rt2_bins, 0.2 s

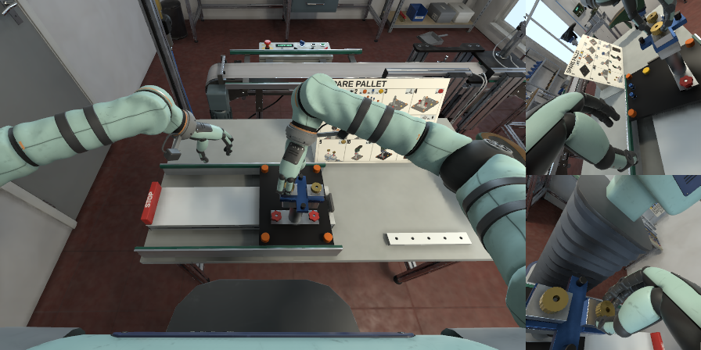R 366 -60 253, 1 0 -100, -86 52 -1, 19, tips 13 23 105, 20 55 106, 6 54 106. L 462 122 249, 0 0 -100, -50 87 0, 46, tips 13 -10 105, 20 -68 106, 5 -69 105. Base. Head 0 54. Camera 77 3 718, 57 0 -83, 0 -100 0

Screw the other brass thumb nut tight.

0 128 127 128 128 128 45 243 128 135 126 127 123 127 128 128 127 128 127 128 128 128 128 109 128 128 128 128 128 128 128 128 128 128 128 128 128 128
